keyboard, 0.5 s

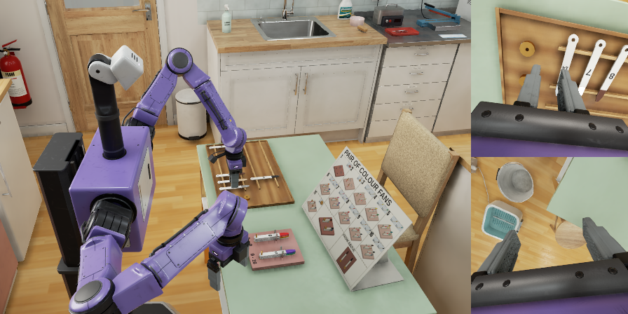R -9 858 739, 0 100 0, 66 0 75, 94. L 3 1040 1354, 0 100 -1, -17 1 99, 28. Base. Camera 1910, 1 56 83, 100 -1 0

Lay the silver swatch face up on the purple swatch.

L> a6 f18 w15
